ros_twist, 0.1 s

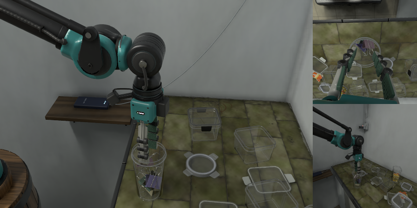R 196 -567 154, 0 0 -100, 97 -24 0, 47. Camera -418 -653 693, 83 9 -55, 11 -99 0

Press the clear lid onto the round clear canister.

twist: {linear: {x: -0.002, y: -0.001, z: 0.026}, angular: {x: 0.00, y: 0.00, z: 0.00}}
gripper: {position: 0.055}
